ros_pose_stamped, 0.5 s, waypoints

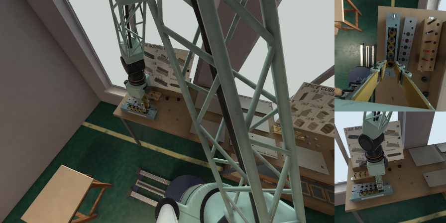R 446 536 110, 0 0 -100, 100 -6 0, 30. Base. Camera 46 233 781, 52 18 -84, 33 -94 0
pose: {position: {x: 0.4458, y: 0.5363, z: 0.1103}, orientation: {x: -0.729, y: -0.684, z: -0.001, w: 0.001}}
gripper: {position: 0.0302}
base: {forward: 0.0000, left: 0.0000, turn_left: 0.000}

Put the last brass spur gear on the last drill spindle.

pose: {position: {x: 0.4458, y: 0.5362, z: 0.0977}, orientation: {x: -0.729, y: -0.684, z: -0.001, w: 0.001}}
gripper: {position: 0.0000}
